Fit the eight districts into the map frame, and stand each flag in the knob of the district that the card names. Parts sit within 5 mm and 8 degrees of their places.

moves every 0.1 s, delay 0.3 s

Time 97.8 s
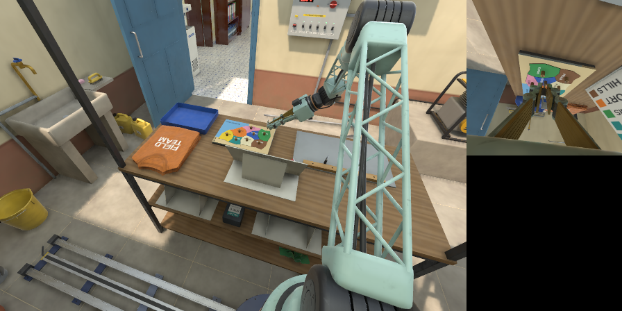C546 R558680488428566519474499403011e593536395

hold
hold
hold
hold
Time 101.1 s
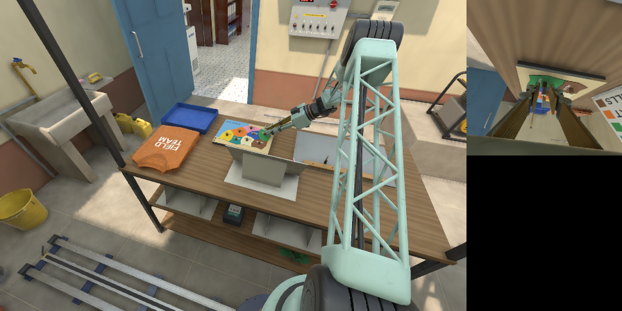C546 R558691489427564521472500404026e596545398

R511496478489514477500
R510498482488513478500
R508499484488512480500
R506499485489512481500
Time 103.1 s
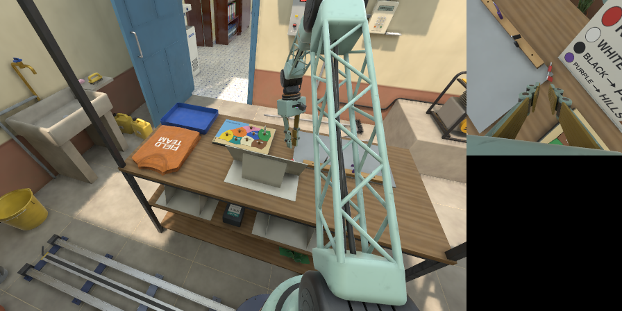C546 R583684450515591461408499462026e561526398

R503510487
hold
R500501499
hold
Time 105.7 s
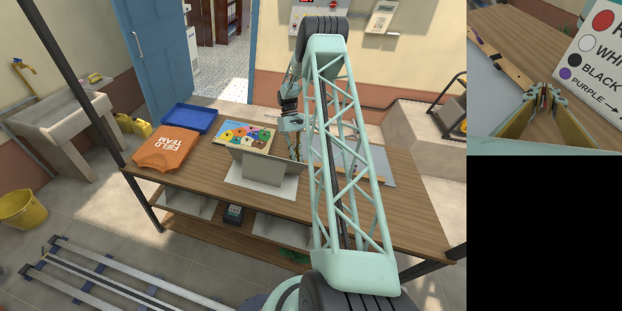C546 R587698432518576438404500472011e563545406

R498490501
R494479504501499501500
R482470511506495502500
R470469519512490504500
R462474523517485507500
R461480524521481511500
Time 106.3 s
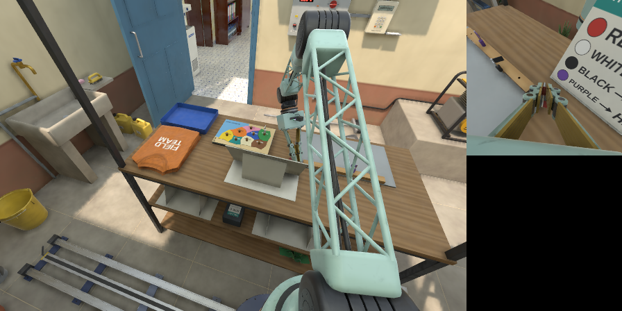C546 R585692433518578440404500471011e562542405

R460485525523479515500
R458487526525478518500
R460490525522480519500
R465492521518482519500
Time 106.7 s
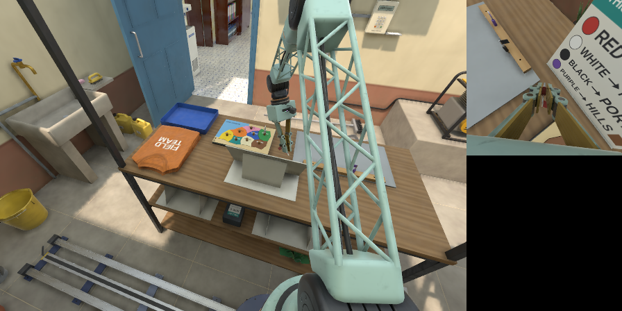C546 R570683443521591464414500449011e551521396

R469494519515484518500
R473495517513486517500
R476496516511488516500
R478498515509489516500
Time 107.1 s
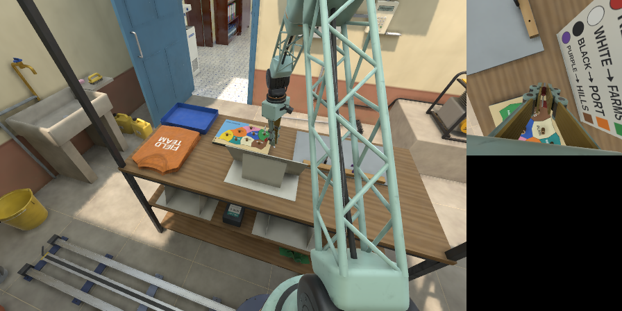C546 R554679452505600495432500427011e548503384

R479498514508489515500
R479498514508488515500
R478499514507488515500
R478500514507489516500
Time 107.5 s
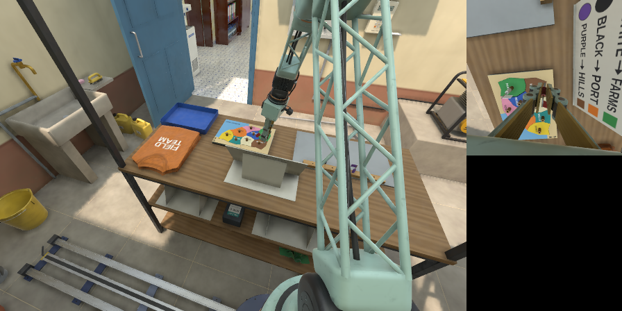C546 R544678459486599509446500416011e551499381

R478500514506489517500
R472500518507485521500
R462502524507480526500
R457505527506481527500
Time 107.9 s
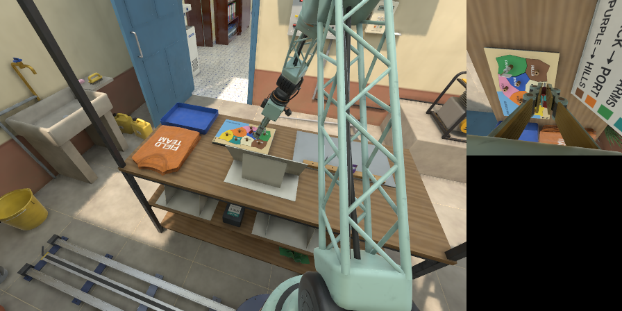C546 R535677465467593514461500408011e556502383

R459508526504486524500
R469510520503492517500
R481512512503497509500
R491509505
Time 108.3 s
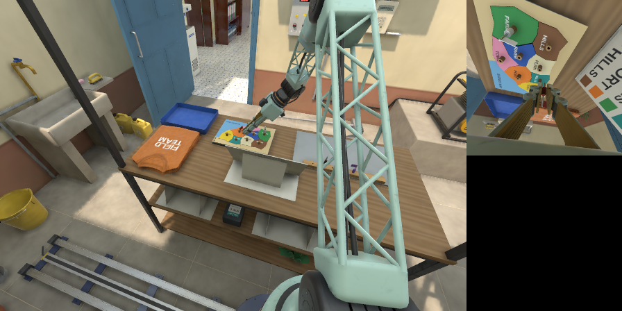C546 R519678474439579507486498401011e562517392

R497504502
hold
hold
hold
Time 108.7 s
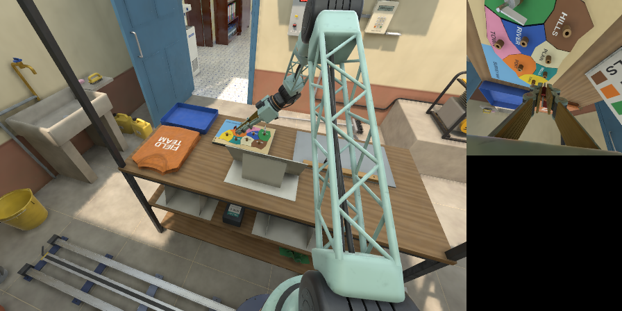C546 R512682479430571505492499400011e562530400

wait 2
R500507501
R499513501
R499514501
R500509500
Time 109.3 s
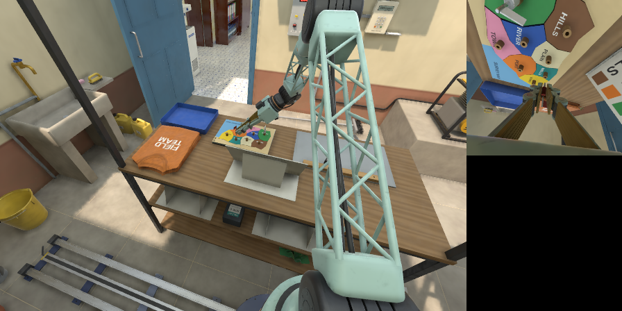C546 R512682479430571506491500400011e562530400

R501506500
R500506500
R499508500
R500508500
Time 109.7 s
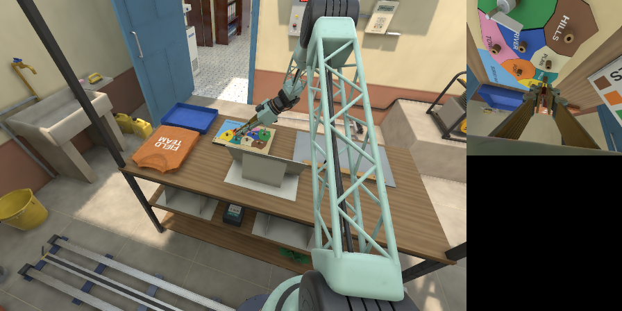C546 R512687479430571506491500400011e562534402

R500509500
R500507500
R500504500
hold
